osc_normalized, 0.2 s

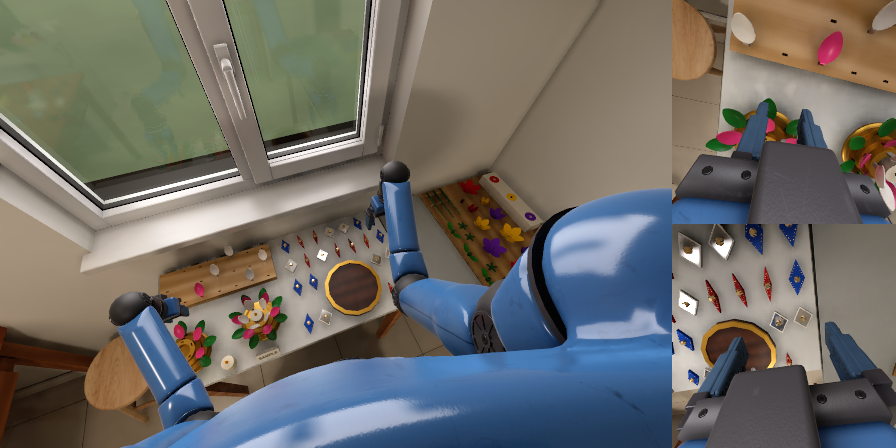R 522 -341 965, 0 0 -100, 0 -100 0, 94. L 455 362 892, 22 2 -98, 7 -100 -1, 37. Base. Camera 95 -23 1705, 53 -18 -83, -33 -94 0

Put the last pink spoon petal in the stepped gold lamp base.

[0.000, 0.000, 0.000, 0.000, 0.000, 0.000, -1.00, 0.289, -0.133, 0.001, -0.014, 0.176, -0.047, 0.21, 0.000, 0.000, 0.000]
